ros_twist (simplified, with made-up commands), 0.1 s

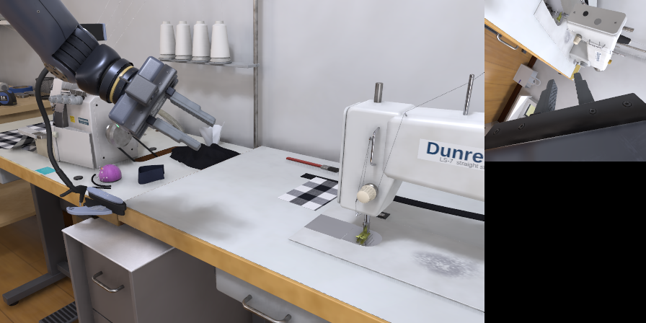R 328 -344 998, -26 -83 -50, 41 -56 72, 32. Camera -261 -347 1157, 94 -10 -33, -11 -99 -1

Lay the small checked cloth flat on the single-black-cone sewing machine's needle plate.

twist: {linear: {x: 0.104, y: -0.113, z: -0.008}, angular: {x: -0.02, y: -0.79, z: -0.81}}
gripper: {position: 0.024}
